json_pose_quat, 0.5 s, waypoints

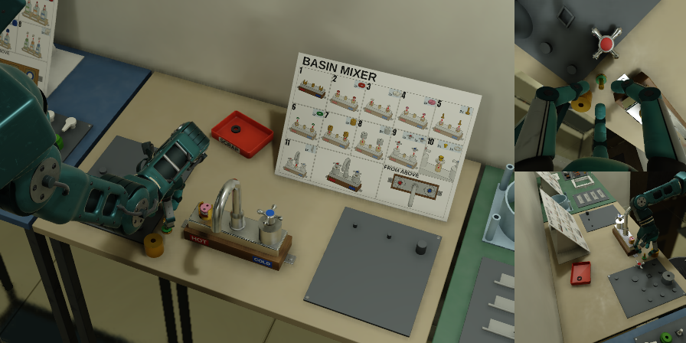R 494 133 65, 0 0 -100, 42 -91 0, 39, tips 0 -28 152, 24 14 153, -24 14 153. Base. Camera -328 -642 1383, 58 37 -73, 54 -84 0
{"arm": {"position": [0.494, 0.133, 0.065], "rotation": [0.002, -0.977, -0.215, 0.000], "gripper": 0.039, "thumb": [0.000, -0.028, 0.152], "index": [0.024, 0.014, 0.153], "middle": [-0.024, 0.014, 0.153]}, "base": [0.000, 0.000, 0.000]}

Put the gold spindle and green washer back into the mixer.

{"arm": {"position": [0.496, 0.134, 0.046], "gripper": 0.027, "thumb": [0.000, -0.023, 0.152], "index": [0.019, 0.011, 0.153], "middle": [-0.019, 0.011, 0.153]}}
